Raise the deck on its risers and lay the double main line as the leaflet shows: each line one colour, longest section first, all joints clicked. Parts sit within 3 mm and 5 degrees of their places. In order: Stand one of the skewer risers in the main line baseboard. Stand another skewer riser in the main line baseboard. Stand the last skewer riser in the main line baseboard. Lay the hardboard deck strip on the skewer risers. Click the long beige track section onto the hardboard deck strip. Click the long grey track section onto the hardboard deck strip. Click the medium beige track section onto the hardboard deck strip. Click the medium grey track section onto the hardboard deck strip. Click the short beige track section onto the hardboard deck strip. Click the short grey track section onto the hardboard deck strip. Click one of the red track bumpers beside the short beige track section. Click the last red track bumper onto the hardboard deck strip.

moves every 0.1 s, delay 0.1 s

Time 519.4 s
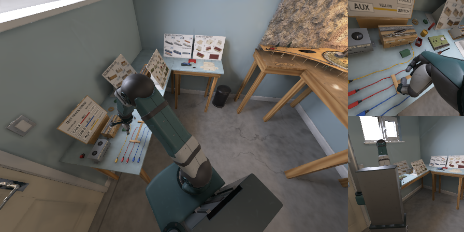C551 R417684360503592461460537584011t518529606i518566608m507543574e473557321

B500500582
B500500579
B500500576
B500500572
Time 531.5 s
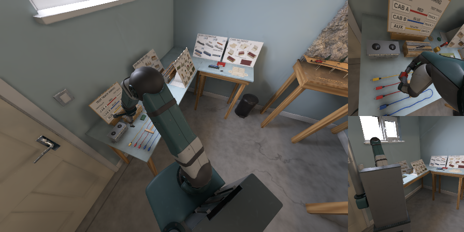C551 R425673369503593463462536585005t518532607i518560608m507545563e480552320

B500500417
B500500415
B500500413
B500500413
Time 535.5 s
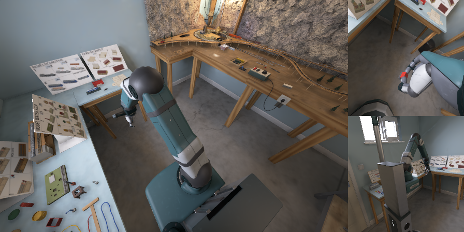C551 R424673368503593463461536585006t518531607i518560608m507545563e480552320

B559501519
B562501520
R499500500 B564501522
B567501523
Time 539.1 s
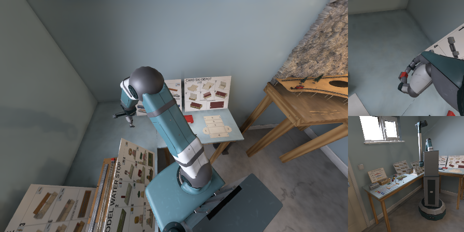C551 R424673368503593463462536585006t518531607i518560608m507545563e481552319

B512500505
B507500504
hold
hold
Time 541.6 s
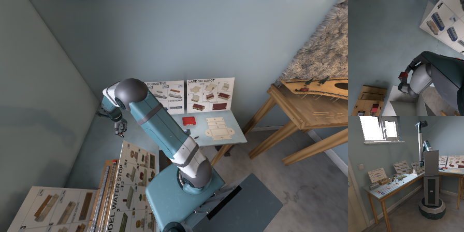C551 R410674349488577438532563571006t518531607i518560608m507545563e467560318

R492501484498515490500
R492500484498515490500
R492500483499515489500
R492501483500514489500
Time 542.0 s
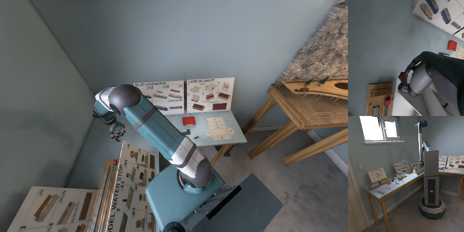C551 R406674341484577439558557557006t518531607i518560608m507545563e461565316

R492501483500513488500
R493501483501513488500
R493501483502513488500
R493501483503513488500
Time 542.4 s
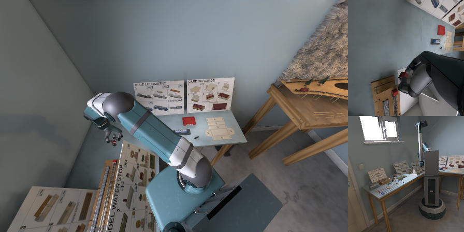C551 R403674335486580442576547546006t518531607i518560608m507545563e456569314

R493502483504512487500
R493502483505512487500
R494503482505511487500
R494503482506511487500
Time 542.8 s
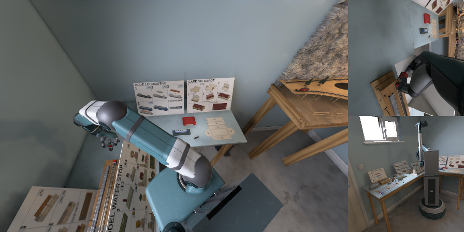C551 R400675327491586449590529532006t518531607i518560608m507545563e450575310

R494504483507511488500
R494504483508510488500
R495505484507508488500
R495506486506507490500
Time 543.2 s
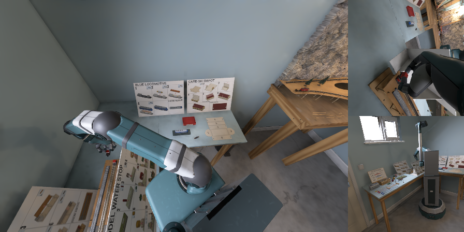C551 R397677319502592460598506518006t518531607i518560608m507545563e443586305

R497507489506506492500
R498507492505505494500
R499508494504503495500
R499509496502502497500
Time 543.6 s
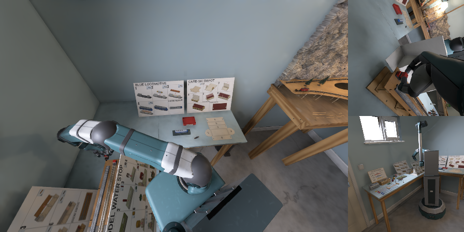C551 R396680315509594467599494510006t518531607i518560608m507545563e440592303

R499506499
hold
R500500501500500500500
R500500500
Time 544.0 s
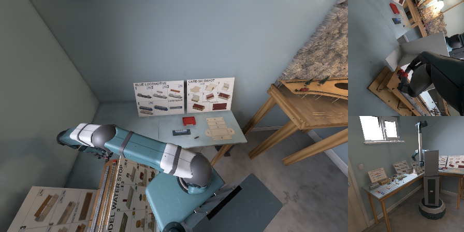C551 R396682314511594469599491509006t518531607i518560608m507545563e439596302

hold
R501501500
R501507498500500497500t499501499i501495497
R500513496500501495500m500500501
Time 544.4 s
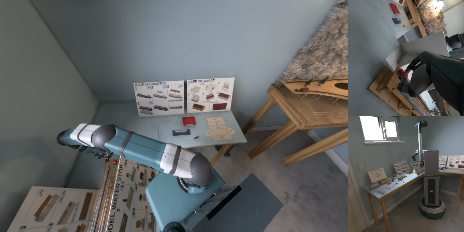C551 R396683314513594469599489508006t518531607i518560608m507545563e438598302

R499518496500500495500i501496498m500500502
R500517498t500500499m500500503
R501512499i501497498m500500503
R501506500m500499503
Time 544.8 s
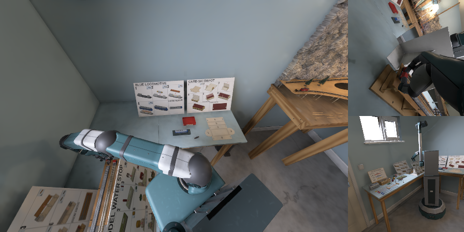C551 R396690313517593469598485508006t518531607i518560608m507544565e437606302

R500504501i500497499m500499503
R500505502
hold
Rm500500501
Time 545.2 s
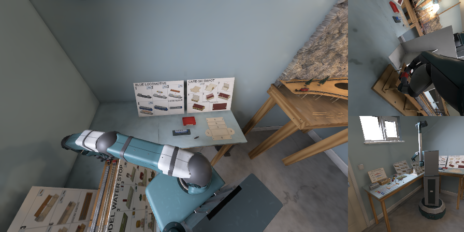C551 R396692313517593469599485508006t518531606i518560608m507543568e437608302

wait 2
Rm500500501
Ri500498499
Ri500499500
Rt500499500i500501500m500500499
Rt500496501i500503500
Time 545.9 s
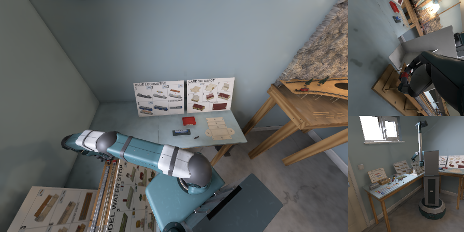C551 R396692313517593469599485508006t517531606i518560608m507543569e437608302

Rt500495500i500505499
hold
R500500500t500500499i499504500m500500503
Rt500501500m500500504
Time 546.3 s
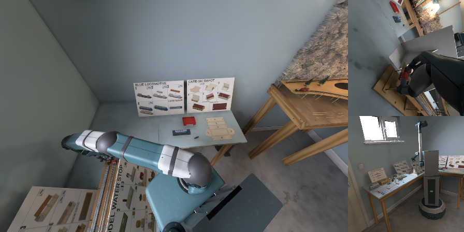C551 R396692313517593469599485508013t517526606i518565608m507543569e437608302

Rm500500504
R500500501500500499500m499500503
R500500501499500499500
hold
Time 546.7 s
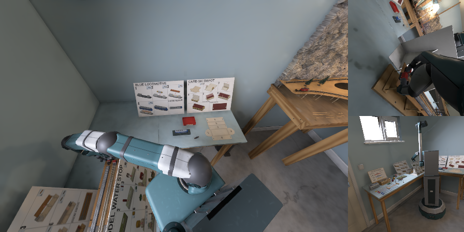C551 R396692313517593469598485508013t517527606i517567608m507543573e437609302

hold
Rt500505500i501495500
hold
Ri501495500
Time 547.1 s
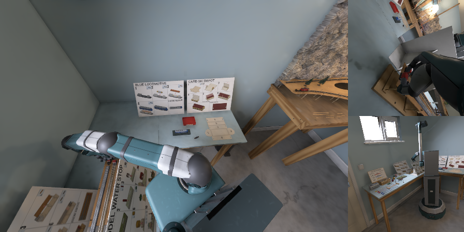C551 R396692313518593468598484509008t517530606i518564608m506543574e437609302

Rt500502500i500495500
Rt500499500i500499500
Rt500499499i500498498
Rt501502498i501496497m501500497
Rt501505498i501494497
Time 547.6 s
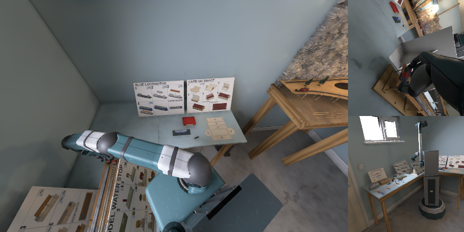C551 R396692313518593468598484509007t517530606i518562608m506543574e437609302

Ri501495498m500500497
Rt500506498i501494498m500500497
Rm500500497
Ri501493498m500500497
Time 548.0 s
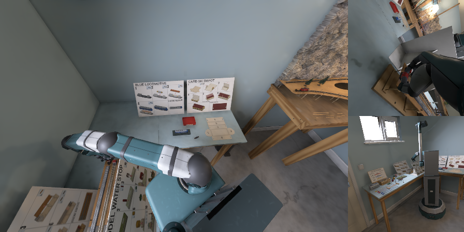C551 R396692313518593468598484509005t518532606i518561608m506543569e437609302

Rm500500497
hold
Rm500500497
hold
R500500499
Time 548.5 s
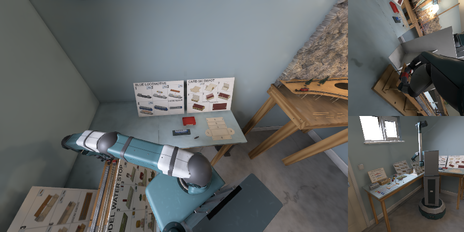C551 R396692313518593468598484509005t518532607i518561608m506543565e437609302

R500500498501500500500m500501498
R500500497
R500500497
R500500497
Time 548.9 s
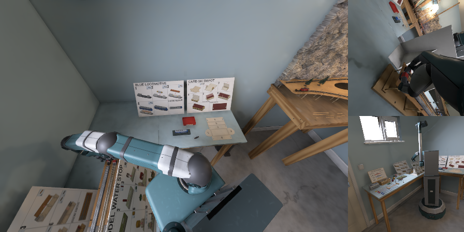C551 R396692312517593469598484508005t518532607i518561608m506544563e437609302

R500501497
R500501497501500500500
R501501497
R501501496
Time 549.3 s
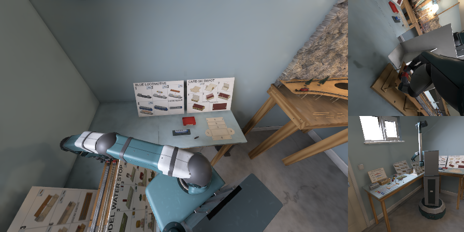C551 R396692311518594470598484508005t518532607i518561608m506544563e437608300

R501502496501500500500
hold
hold
hold
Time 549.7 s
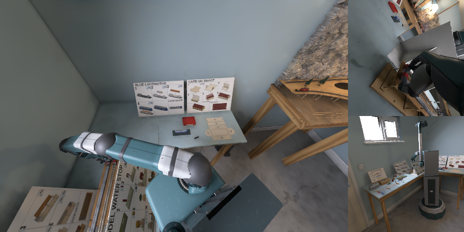C551 R396692310518594471598484508005t518532606i518561608m506544563e436607300

R500500500
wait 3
Rt500503498i500496498
Rt500501500i500499500
Rt500498500i500502500
Rt500496500i500504500
Rt500495501i500504500
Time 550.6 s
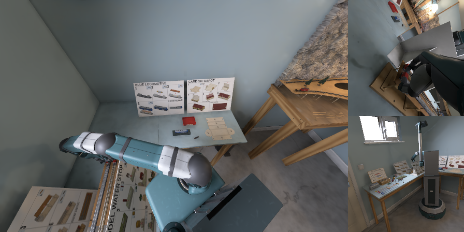C551 R396692310518594471598484508007t518531607i518562608m506544563e437607300

Rt500497500
Rt500499500i500502500
Rt500501499
hold
Ri500501500
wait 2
R501497500
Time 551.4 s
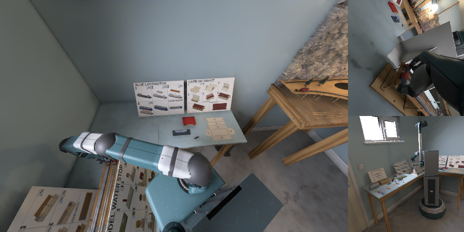C551 R396692310518594471598484508011t518528606i518565608m506544563e437607300

R501493501
R500488501i500501500m500500502
R500484500m500499506
R501480500i499500500m500499508
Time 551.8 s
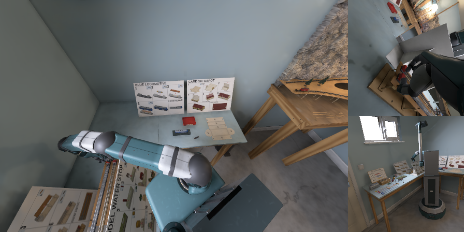C551 R396688310517594471598484508012t518528606i518566608m506544564e437605300

R501476500m500499507
R503470499m500500505
R505463498499499501500m500501503
R509456497m500501502
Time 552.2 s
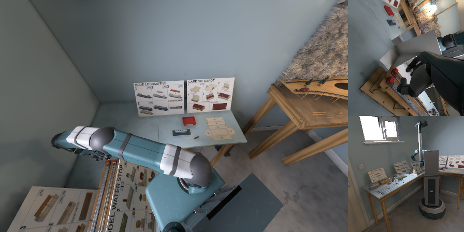C551 R397677310517594471598485508011t518528606i517566608m506543572e438596299

R512452496499499501500
R516452494498498502500m500500501
R520454492498497503500
R523456491497496504500
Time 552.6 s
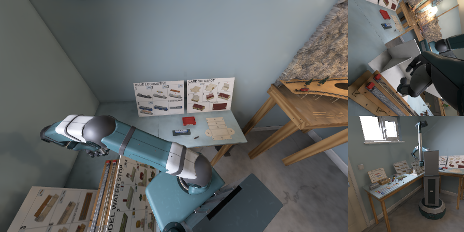C551 R403655307514594469599489512012t518528606i517566608m506543574e448572297

R525458490496495505500
R525460489495493507500
R522464488494491509500
R509473489494489510500
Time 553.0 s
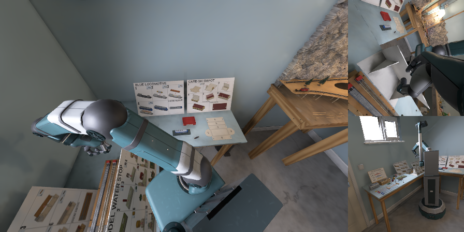C551 R412640303508593465598499520012t518528606i517566608m506543574e458557294

R494482492494489510500
R479490496495489509500
R471495499496491508500
R471498500497493506500
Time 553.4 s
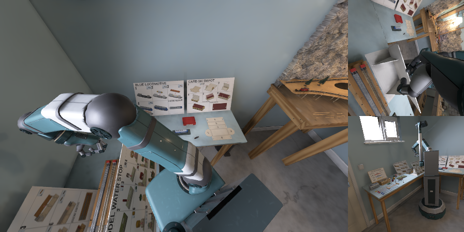C551 R406632300501591458592516536012t518528606i517566608m506543574e464551291

R474499501498495505500
R481500501499496503500
R487500502499498502500
R493500502
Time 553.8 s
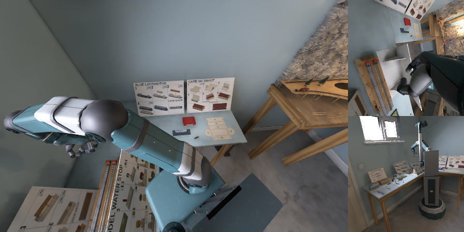C551 R398632300499590456589521541012t518528606i517566608m506543574e460555291

R498500501500500501500
hold
hold
hold
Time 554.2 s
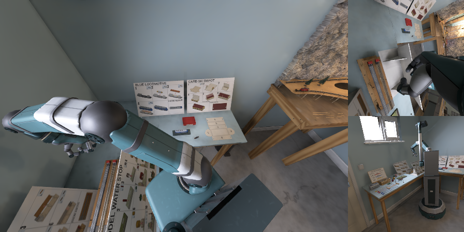C551 R397632300498590456588522541012t518528606i517566608m506543574e459556291

hold
hold
hold
hold
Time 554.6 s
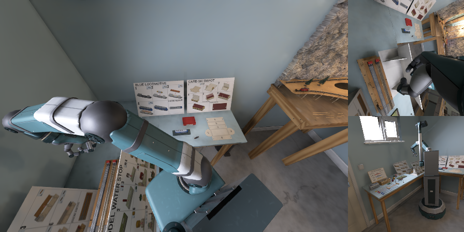C551 R397632300498590456588522541012t518528606i517566608m506543574e459556291

hold
hold
hold
hold
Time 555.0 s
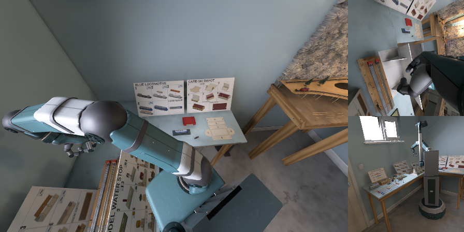C551 R397632300498590456588522541012t518528606i517566608m506543574e459556291

done
